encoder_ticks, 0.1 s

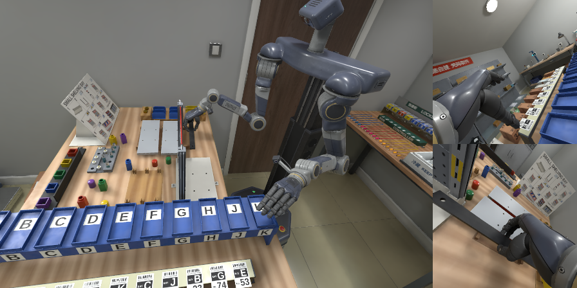R joints -44 9 68 109 -3 -76 -10, 450 -313 910, 0 0 -100, 96 -29 0, 22, tips 16 29 124, 23 66 125, 6 66 125, -9 41 58, -20 36 57. L joints -43 -23 62 119 -5 -20 29, 480 391 1071, 74 22 -63, -57 -26 -77, 96, tips 15 12 123, 21 -106 124, 4 -106 125, -13 -107 122, -28 -104 102. Torso joints 663. Base. Camera 832 649 1610, -40 -68 -61, -89 44 10
1543,2155,2823,3287,2011,1188,1937,22,16,29,124,23,66,125,6,66,125,-9,41,58,-20,36,57,1559,1785,2754,3398,1989,1818,2379,96,15,12,123,21,-106,124,4,-106,125,-13,-107,122,-28,-104,102,663,0,0,2048

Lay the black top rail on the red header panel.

1480,2173,2792,3359,1945,1108,2007,7,18,56,113,22,54,121,5,52,119,-10,41,57,-19,37,57,1560,1786,2753,3397,1988,1819,2380,96,15,12,123,21,-106,124,4,-106,125,-13,-107,122,-28,-104,102,664,0,0,2048
